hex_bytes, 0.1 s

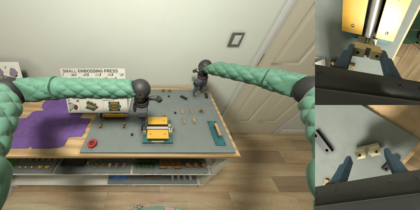R 320 603 763, 0 100 0, 77 0 63, 72. L -74 527 414, 0 100 0, 0 0 -100, 58. Base. Camera 665, 0 71 71, 100 0 0

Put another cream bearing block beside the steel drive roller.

80380785780080080058D7FE7FC8A98008008009B0800800800
